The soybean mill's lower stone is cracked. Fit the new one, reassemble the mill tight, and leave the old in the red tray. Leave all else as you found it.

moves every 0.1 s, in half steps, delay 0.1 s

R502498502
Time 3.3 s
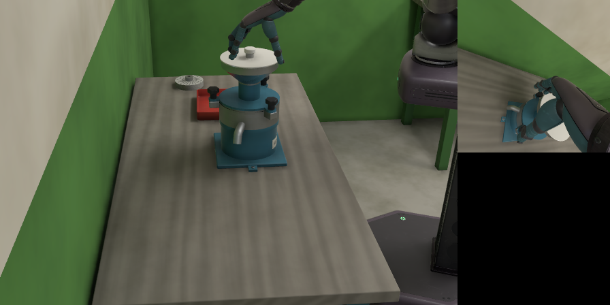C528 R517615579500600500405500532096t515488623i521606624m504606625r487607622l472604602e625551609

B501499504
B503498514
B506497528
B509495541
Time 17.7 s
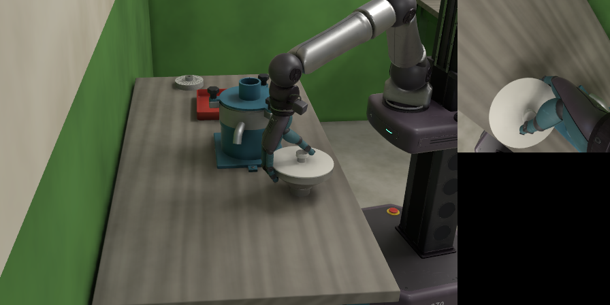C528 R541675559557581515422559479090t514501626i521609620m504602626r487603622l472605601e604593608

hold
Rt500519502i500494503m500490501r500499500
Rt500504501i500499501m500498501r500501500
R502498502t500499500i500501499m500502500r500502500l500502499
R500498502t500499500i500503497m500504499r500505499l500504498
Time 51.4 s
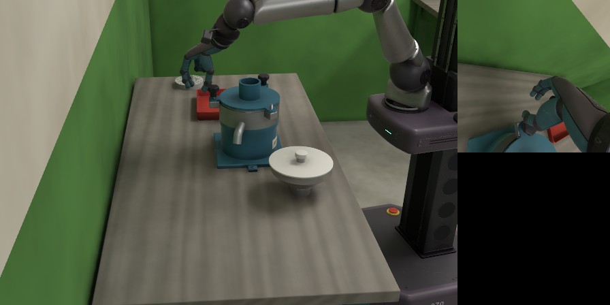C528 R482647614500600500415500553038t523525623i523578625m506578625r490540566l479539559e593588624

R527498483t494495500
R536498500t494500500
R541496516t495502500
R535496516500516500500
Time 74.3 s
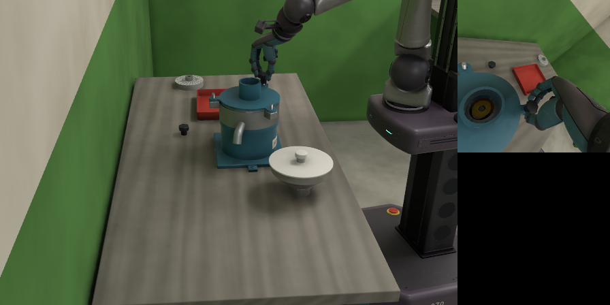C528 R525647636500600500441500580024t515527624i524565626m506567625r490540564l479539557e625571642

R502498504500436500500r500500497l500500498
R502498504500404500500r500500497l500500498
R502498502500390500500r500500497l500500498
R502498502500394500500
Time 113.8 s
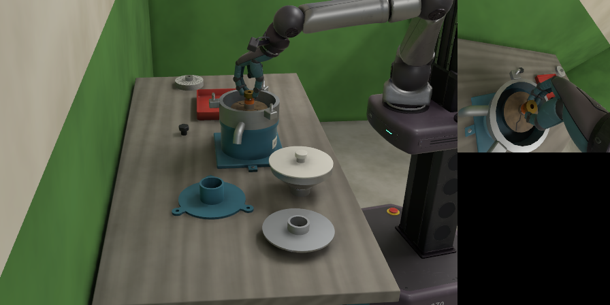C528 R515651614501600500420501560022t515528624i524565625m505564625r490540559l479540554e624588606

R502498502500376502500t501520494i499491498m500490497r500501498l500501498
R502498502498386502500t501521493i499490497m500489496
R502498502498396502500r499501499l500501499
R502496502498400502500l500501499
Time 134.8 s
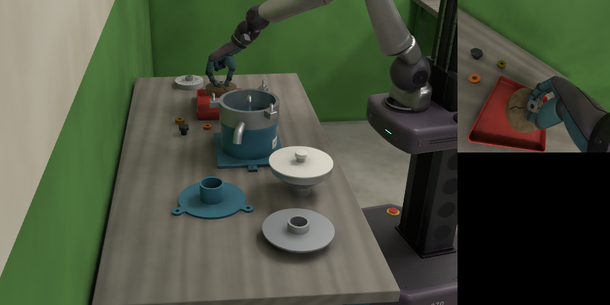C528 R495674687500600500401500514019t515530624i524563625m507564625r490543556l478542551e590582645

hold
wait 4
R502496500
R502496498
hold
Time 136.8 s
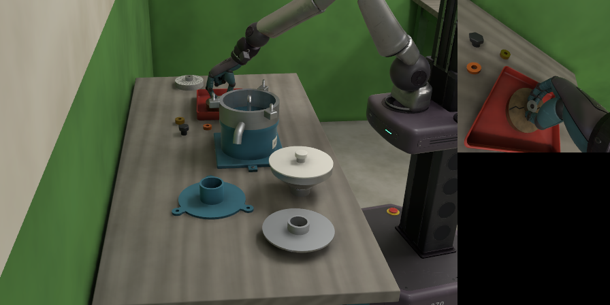C528 R495687687500600500401500514019t515530624i524563625m507564625r490543556l478542551e585585649

hold
R502498500t502516495i498492498m499491496
Rt499500500i500499500m500499500
R502496500t500498500i500502500m500502500
R502492500t500497500i500504500m501504500
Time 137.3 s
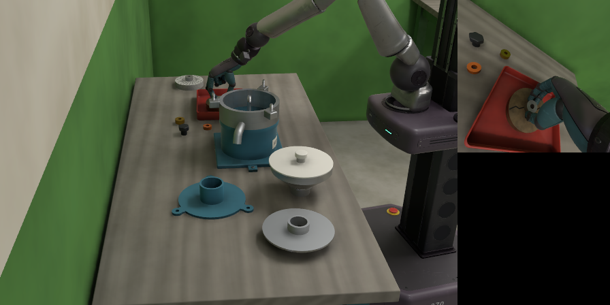C528 R495687687500600500401500514021t515528624i524564625m506564626r490543556l478542551e585585649

R500474502t500491500i500511500m500510500r500499502l500499501
R496456508500502500500t500482499i500517500m500517499r500500504l500499504
R483442533500506500500t500487500i500512500m500513500r500499504l500499503e498504490
R469440562500508500500l501499505e478516501
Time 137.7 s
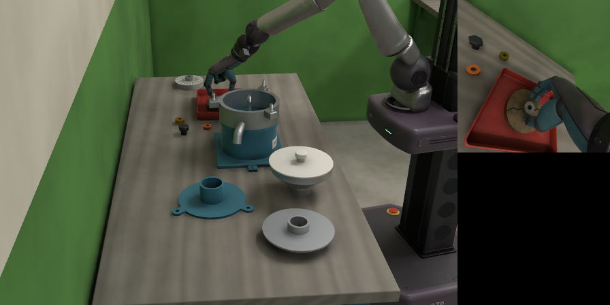C528 R494683687500600500401500515042t515518624i524575625m507575626r490542558l478541553e586585648

R454450590500510500500t500499500m500501500r500497504e455532518
R445462609500514500500r500498504l501499504
R439474617500516500500t500501500r500499504l500500502
R438484621500516502500
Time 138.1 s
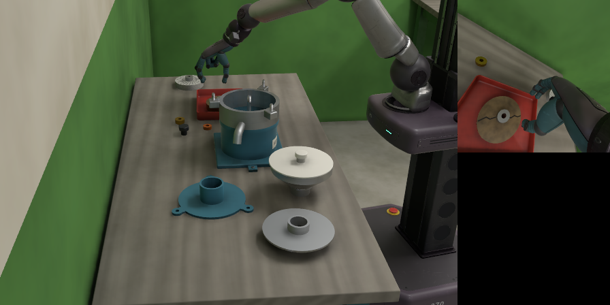C528 R487674700500600500402500520055t515512624i524581625m507582625r490540563l479539558e580589649

R438494621500516502500r500500502l500500501
R438504621500516502500
R439516615500516502500e436588579
R445528607500514502500e444592579
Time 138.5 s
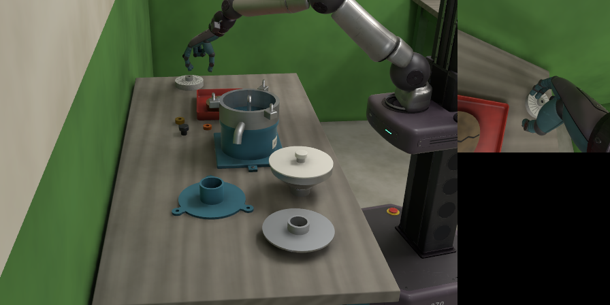C528 R475673721500600500405500530054t515512624i524581625m507581625r490540566l478539560e568600661

R458540580500510502500
R474544553
R487532525
R496516510
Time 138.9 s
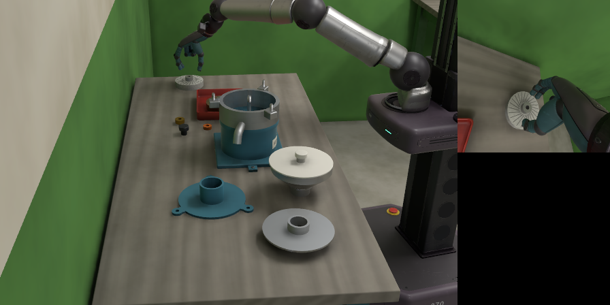C528 R466679736500600500407501536054t515512624i524581625m507581625r490540566l478539560e560614672

hold
hold
R502498500500502500500
hold
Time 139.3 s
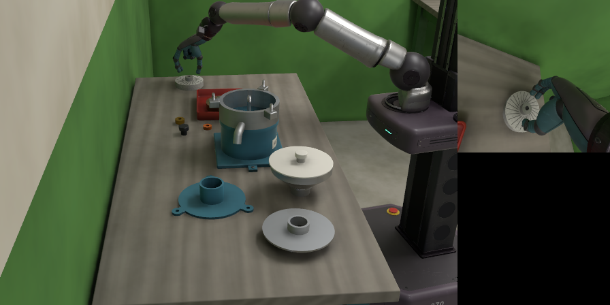C528 R466681738500600500407500536054t515512624i524581625m507581625r490540566l478539560e559616674

hold
hold
R502512500t500505500i499495500m500495500
R502524500
R500534500t500505500i500495500m500495500
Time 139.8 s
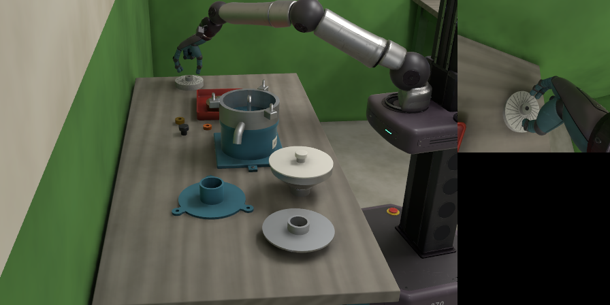C528 R466682738500600500407500537052t515513624i524580625m507580625r490540566l478539560e559616674

R500532500t500504500i500495500m500495500
R500522500t500504500i500495500m500495500
Rt500504500i500495500m500495500
Rt500504500i500495500m500495500
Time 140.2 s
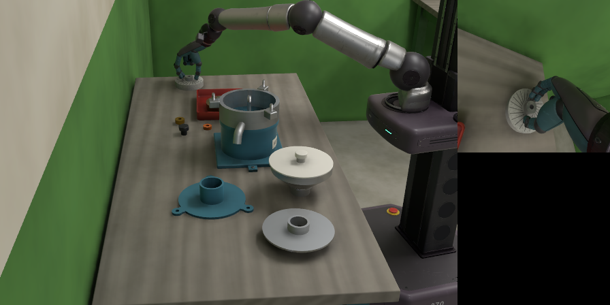C528 R465687738500600500407500537039t515519624i524573625m507573625r490540566l478539560e558618674

Rt500504500i500495500m500495500
Rt500504500i500495500m500495500
Rt500504500i500495500m500495500
Rt499504500i500495500m500495500
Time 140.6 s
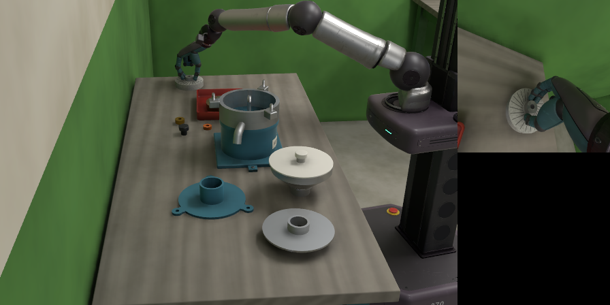C528 R465688738500600500407500537028t516524624i524566625m507567625r490540566l479539560e558618674

Rt499504500i500497500m500499500
Rt500505499i499497499m500497499
Rt502518495i498491497m499491496r500501498l500500498
Rt503529489i498485494m499485493r500500497l501500497
Rt503532487i498483494m499484492r500500497
Rt503529489m499484494r500500497l501501497
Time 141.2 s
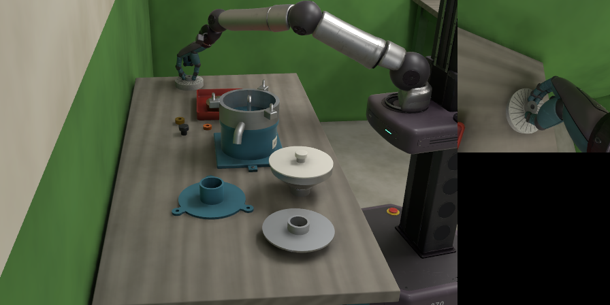C528 R465688738500600500407500537020t516528624i524563625m506564625r490540564l479539558e558618674

Rt502522492i498488496m499487495r500500497
Rr500500497l500500498
Rr500500497l500500498
R504486498l500500498
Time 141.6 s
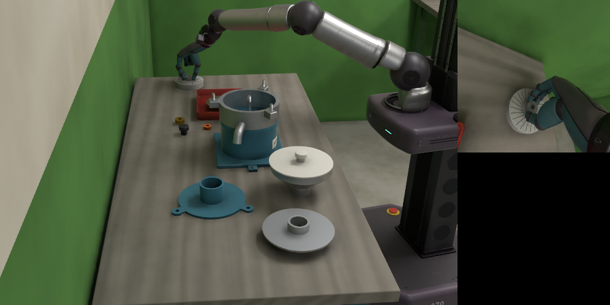C528 R465688738500600500407500537019t516528624i524562625m505563625r490540561l479540555e558618674

R504466496500498500500r500501497l500501498
R509446480500496500500t501524492l500501498
R518432455502490500500t502527490i497487495m500485493
R529428427500486500500t502530488i497485494m500484492r499501499l500501499
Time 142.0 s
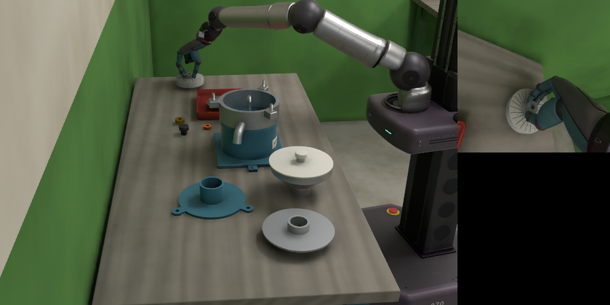C528 R466684737500600500407500536019t516529624i524562625m505563625r490541557l478541552e559616674

R536428402500480500500t503532487i497484494m500483492e541422430
R543430388500478500500r500501499
R545436382500474500500r500502499
R546440378500472500500
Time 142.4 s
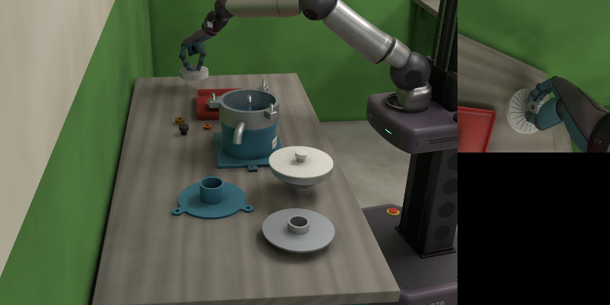C528 R471672723500600500404500526018t516529624i524561625m505563625r490542556l478542551e566603663

R546444378500472500500
R548446378500470498500
R548448378500468498500e570446455
R548450378500468498500e572452459
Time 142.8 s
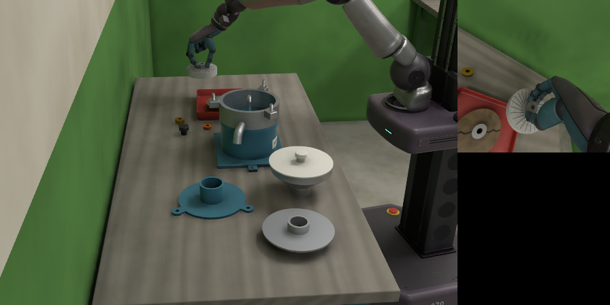C528 R480663702499600500401499510018t516529624i524561625m505563625r490543556l478542551e578590653

R546452376498468500500e572454465
R546452376498468500500e573456473
R548454376498466500500e573460477
R548456376500466500500
